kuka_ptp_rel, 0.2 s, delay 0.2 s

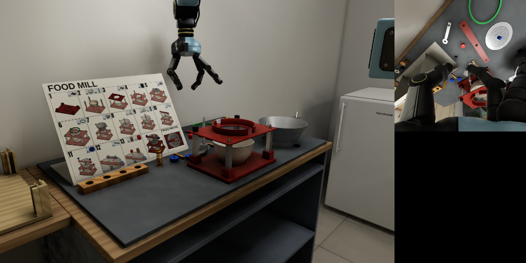R joints -4 60 -42 81 45 60 99, 780 -259 232, -5 6 -100, -85 -53 1, 32, tips 0 -29 176, 30 124 157, 0 26 178, -30 124 157. Torso joints 688. Base. Camera 174 722 393, 47 -83 -29, -87 -50 0

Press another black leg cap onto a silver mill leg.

PTP_REL {A1 -0.47, A2 -2.34, A3 2.43, A4 3.26, A5 -2.37, A6 -5.45, A7 -11.60}
GRIP(31.2)
